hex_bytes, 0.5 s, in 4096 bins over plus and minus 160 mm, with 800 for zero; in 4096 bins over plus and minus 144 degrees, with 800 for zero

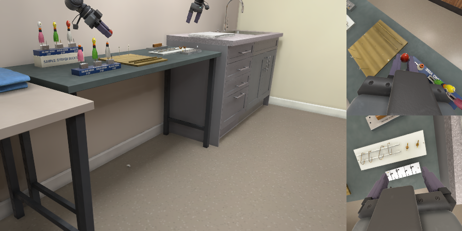R 139 57 2114, -27 94 21, 61 0 80, 94. L -318 111 1434, 69 69 23, 5 28 -96, 20. Base. Camera 1099, 1 35 94, 100 -3 0

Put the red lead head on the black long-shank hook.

8008008008008008000008589F67197B08B3753FFF800800800
